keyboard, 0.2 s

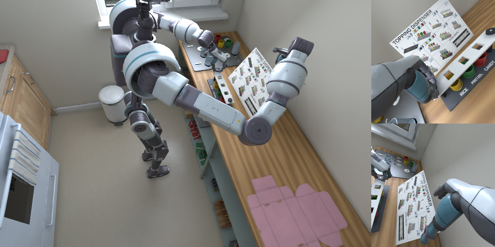R 575 782 928, 1 100 0, 34 0 94, 119, tips 21 -14 152, 30 130 154, 6 130 155. L 302 1035 1191, 0 100 1, -100 0 5, 18, tips 23 -39 153, 30 -76 153, 6 -78 154. Base. Camera 2012, 6 83 56, 100 -7 0

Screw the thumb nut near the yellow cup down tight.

L> a1 w1 e14 x15
